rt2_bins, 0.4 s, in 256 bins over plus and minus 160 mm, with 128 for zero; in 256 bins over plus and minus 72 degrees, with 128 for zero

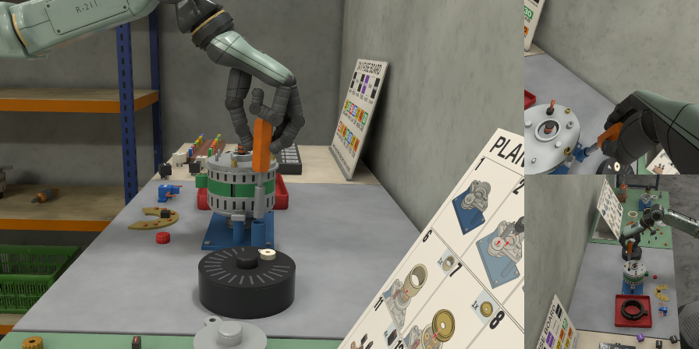R 584 -288 187, 0 0 -100, 88 -48 0, 19, tips 19 38 148, 30 74 150, 8 77 149, -14 52 68. Base. Camera 238 -950 323, 45 86 -25, 89 -46 2

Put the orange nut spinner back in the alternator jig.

0 127 133 125 128 128 128 246 128 128 128 128 128 128 128 128 128 128 128 128 128 128 128
